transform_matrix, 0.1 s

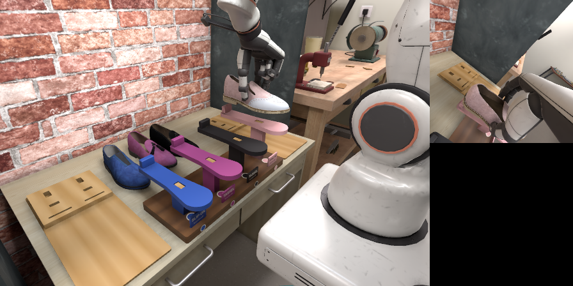R 477 -205 252, 1 1 -100, 6 -100 -1, 61, tips 21 26 176, 34 107 178, 9 109 178, -14 60 79, -31 60 73. Base. Camera 28 453 495, 60 -64 -48, -73 -68 0
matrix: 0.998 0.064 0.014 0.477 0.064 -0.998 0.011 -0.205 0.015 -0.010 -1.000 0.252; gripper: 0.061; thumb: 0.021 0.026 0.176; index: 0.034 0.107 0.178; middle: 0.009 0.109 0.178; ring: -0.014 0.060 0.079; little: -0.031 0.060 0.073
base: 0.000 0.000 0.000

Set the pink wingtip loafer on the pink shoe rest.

matrix: 0.999 0.037 0.008 0.450 0.037 -0.999 0.012 -0.208 0.009 -0.011 -1.000 0.231; gripper: 0.046; thumb: 0.024 0.050 0.172; index: 0.033 0.095 0.176; middle: 0.008 0.097 0.175; ring: -0.015 0.060 0.079
